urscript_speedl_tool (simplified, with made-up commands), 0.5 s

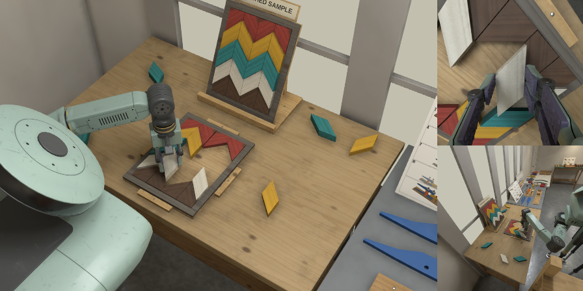R -185 1264 1082, 0 100 0, -98 0 -18, 41. Base. Camera 2177, -3 74 67, 100 3 0

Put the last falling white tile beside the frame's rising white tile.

speedl(in_tool([0.000, 0.001, 0.026, 0.00, 0.00, 0.00]), a=5)
rq_move(178)
set_base([0.000, 0.000, 0.000])
